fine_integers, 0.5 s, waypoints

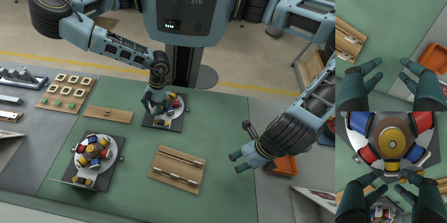R 348 -72 59, 22 -9 -97, 50 86 3, 38, tips 19 -26 131, 19 29 131, -19 14 128, -19 -15 128. L 521 268 115, 0 0 -100, -44 90 0, 36, tips 18 26 131, 19 -26 131, -19 -26 131, -19 26 131. Base. Camera 704 50 647, -52 -9 -85, -18 98 0
34819,-7170,5887,7626,28001,-470,3806,1903,-2562,13080,1857,2864,13148,-1857,1433,12804,-1857,-1450,12816,52063,26830,11549,7010,-30598,-17,3626,1846,2618,13102,1857,-2628,13071,-1857,-2572,13096,-1857,2562,13089,0,0,0

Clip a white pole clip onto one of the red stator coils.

37186,-7577,9234,7003,28461,-326,3645,1903,-2638,13049,1857,2689,13049,-1857,2526,13050,-1857,-2590,13089,52445,24436,13219,5460,-31133,16,3615,1846,2623,13098,1857,-2637,13065,-1857,-2584,13092,-1857,2551,13097,-18,-13,-1
